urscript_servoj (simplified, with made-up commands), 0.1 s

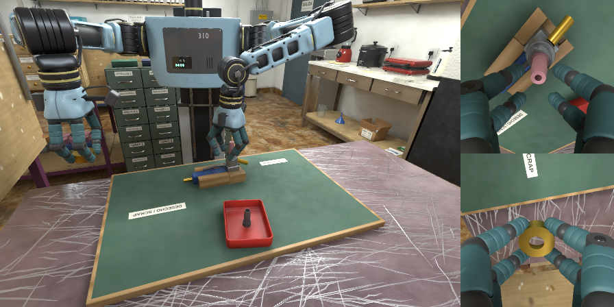R joints 97 32 -95 73 -84 91 -146, 568 -182 203, 0 -1 -100, 99 12 0, 15, tips 19 -16 130, 19 15 130, -19 14 130, -19 -15 129. L joints 108 41 -118 120 93 -66 -44, 394 113 118, 2 -6 -100, 50 87 -4, 29, tips 19 24 131, 19 -21 131, -19 -21 131, -19 21 131. Torso joints 682. Base. Camera 1005 106 435, -88 2 -47, 2 100 1
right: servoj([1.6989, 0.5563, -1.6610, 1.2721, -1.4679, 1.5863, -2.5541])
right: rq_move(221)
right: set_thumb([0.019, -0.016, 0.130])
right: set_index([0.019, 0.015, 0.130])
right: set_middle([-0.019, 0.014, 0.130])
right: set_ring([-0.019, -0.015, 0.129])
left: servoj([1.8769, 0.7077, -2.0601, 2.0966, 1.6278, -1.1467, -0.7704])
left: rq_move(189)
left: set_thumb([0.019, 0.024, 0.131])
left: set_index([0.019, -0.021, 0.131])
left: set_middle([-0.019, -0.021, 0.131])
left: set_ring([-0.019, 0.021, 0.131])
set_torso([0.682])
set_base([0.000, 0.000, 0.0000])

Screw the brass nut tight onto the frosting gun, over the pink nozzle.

right: servoj([1.6989, 0.5559, -1.6611, 1.2710, -1.4679, 1.5864, -2.5547])
right: rq_move(255)
right: set_thumb([0.017, 0.004, 0.120])
right: set_index([0.023, -0.023, 0.102])
right: set_middle([-0.015, -0.019, 0.110])
right: set_ring([-0.015, 0.024, 0.100])
left: servoj([1.8920, 0.7119, -2.0423, 2.0971, 1.6497, -1.1651, -0.7765])
left: rq_move(152)
left: set_thumb([0.019, 0.031, 0.131])
left: set_index([0.019, -0.029, 0.131])
left: set_middle([-0.019, -0.029, 0.131])
left: set_ring([-0.019, 0.029, 0.131])
set_base([0.000, 0.000, -0.0005])
